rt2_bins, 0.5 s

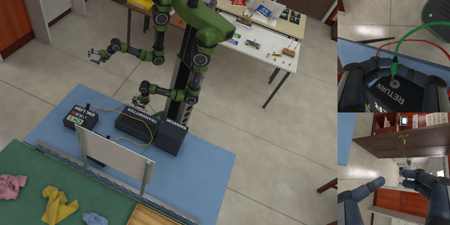R 528 -434 286, 87 -41 -26, 24 -11 96, 32, tips 0 -25 129, 12 24 131, -12 24 131. L 336 -40 49, 28 -42 -86, -43 75 -50, 8, tips 0 13 128, 12 -12 130, -12 -12 130. Base. Camera 1063 1008 1631, -45 -43 -78, -81 57 16

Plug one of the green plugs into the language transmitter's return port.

0 128 128 128 128 128 128 190 128 128 128 128 128 128 128 128 128 128 128 119 128 128 128 255 128 128 128 128 128 128 128 128 128 128 128 128
